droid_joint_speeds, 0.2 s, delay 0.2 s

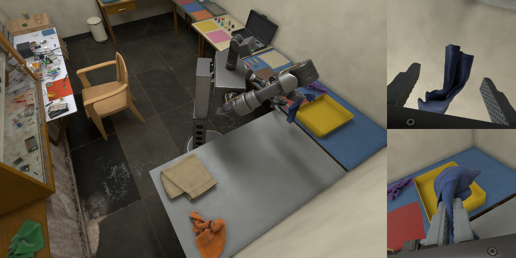R joints 136 2 -123 134 -67 -44 30, 548 -59 1155, 88 21 -42, 23 -97 0, 7. L joints 31 27 -44 82 -34 31 32, 552 40 891, 21 -97 8, 98 21 -1, 82. Torso joints 731. Base. Camera -115 -977 2038, -3 56 -83, 100 7 1

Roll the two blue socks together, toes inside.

[-0.01, 0.01, 0.00, -0.01, 0.00, 0.00, -0.01, 0.95, 0.60, -0.38, -0.68, -1.18, -0.16, 1.14, -0.30, 0.25, 0.000, 0.000, 0.000, 0.00]
